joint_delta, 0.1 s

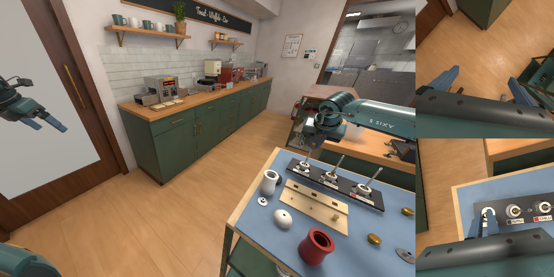R joints 104 35 -105 67 -101 73 60, 665 -297 1008, 43 -20 -88, -43 -90 0, 11. L joints 143 72 -140 45 -69 82 -30, 444 695 1084, 39 0 -92, 3 -100 1, 110. Torso joints 359. Base. Camera 117 19 1311, 84 18 -51, 21 -98 0

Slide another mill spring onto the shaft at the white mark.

R473503493508483474517489 B500500500
